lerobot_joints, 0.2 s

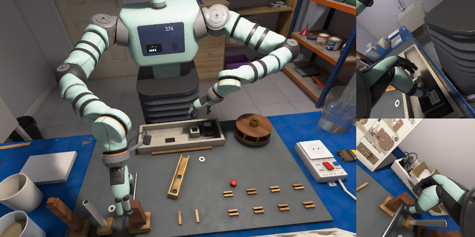R joints 80 32 -66 59 71 -71 69, 688 -113 166, 0 0 -100, 100 1 0, 40, tips 13 13 104, 17 66 105, 4 65 105. L joints 48 65 -57 126 110 -67 -1, 312 128 121, -24 2 -97, -9 99 4, 56, tips 13 -5 105, 18 -74 105, 4 -73 105. Torso joints 253. Base. Camera 936 32 650, -75 0 -66, 7 100 -7
{"right_j1.pos": 80.0, "right_j2.pos": 31.8, "right_j3.pos": -65.6, "right_j4.pos": 59.0, "right_j5.pos": 71.1, "right_j6.pos": -71.1, "right_j7.pos": 69.1, "right_grip.pos": 49, "right_thumb_x.pos": 12.8, "right_thumb_y.pos": 13.0, "right_thumb_z.pos": 104.4, "right_index_x.pos": 17.3, "right_index_y.pos": 65.6, "right_index_z.pos": 105.5, "right_middle_x.pos": 3.7, "right_middle_y.pos": 65.4, "right_middle_z.pos": 104.9, "left_j1.pos": 47.7, "left_j2.pos": 65.1, "left_j3.pos": -57.2, "left_j4.pos": 126.2, "left_j5.pos": 109.7, "left_j6.pos": -66.7, "left_j7.pos": -1.3, "left_grip.pos": 70, "left_thumb_x.pos": 12.6, "left_thumb_y.pos": -4.7, "left_thumb_z.pos": 104.9, "left_index_x.pos": 18.1, "left_index_y.pos": -74.0, "left_index_z.pos": 104.9, "left_middle_x.pos": 3.6, "left_middle_y.pos": -73.4, "left_middle_z.pos": 105.5, "t1.pos": 253.4, "forward.pos": 0.0, "left.pos": 0.0, "turn_left.pos": 0.0}

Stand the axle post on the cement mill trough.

{"right_j1.pos": 79.5, "right_j2.pos": 31.6, "right_j3.pos": -65.8, "right_j4.pos": 58.8, "right_j5.pos": 70.4, "right_j6.pos": -70.4, "right_j7.pos": 69.0, "right_grip.pos": 50, "right_thumb_x.pos": 12.8, "right_thumb_y.pos": 12.5, "right_thumb_z.pos": 104.4, "right_index_x.pos": 17.8, "right_index_y.pos": 64.9, "right_index_z.pos": 105.5, "right_middle_x.pos": 3.7, "right_middle_y.pos": 65.5, "right_middle_z.pos": 104.9, "left_j1.pos": 47.7, "left_j2.pos": 65.1, "left_j3.pos": -57.2, "left_j4.pos": 126.2, "left_j5.pos": 109.7, "left_j6.pos": -66.7, "left_j7.pos": -1.3, "left_grip.pos": 70, "left_thumb_x.pos": 12.4, "left_thumb_y.pos": -4.2, "left_thumb_z.pos": 104.7, "left_index_x.pos": 18.2, "left_index_y.pos": -73.8, "left_index_z.pos": 104.8, "left_middle_x.pos": 3.6, "left_middle_y.pos": -73.2, "left_middle_z.pos": 105.4, "t1.pos": 253.4, "forward.pos": 0.0, "left.pos": -0.2, "turn_left.pos": 0.0}
